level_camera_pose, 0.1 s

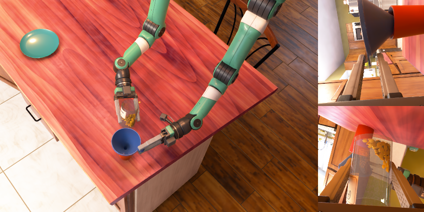R -49 1264 691, 19 25 -95, 95 21 24, 68. L 5 1223 539, -85 0 -52, 0 100 0, 24. Base. Camera 1355, 5 86 51, 100 -6 0
R488816423519525405595521524068 L501806385415500448500600500024 B500500500

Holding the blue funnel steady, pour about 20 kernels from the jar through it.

R488816423519525405595521524058 L504806385
